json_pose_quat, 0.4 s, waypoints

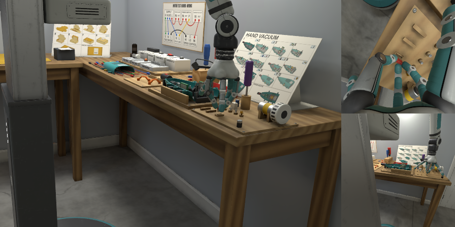R 470 -313 899, 0 0 -100, 95 -30 0, 13, tips 0 -16 147, 112 -37 129, 9 14 147, -6 8 146, -111 -36 130. Base. Camera -221 -1229 1179, 46 84 -27, 88 -47 4
{"arm": {"position": [0.470, -0.313, 0.899], "rotation": [0.001, 0.806, 0.592, -0.002], "gripper": 0.013, "thumb": [0.000, -0.016, 0.147], "index": [0.112, -0.037, 0.129], "middle": [0.009, 0.014, 0.147], "ring": [-0.006, 0.008, 0.146], "little": [-0.111, -0.036, 0.130]}, "base": [0.000, 0.000, 0.000]}

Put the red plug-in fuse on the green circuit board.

{"arm": {"position": [0.479, -0.239, 0.956], "gripper": 0.000, "thumb": [0.000, -0.010, 0.144], "middle": [0.006, 0.005, 0.143]}}
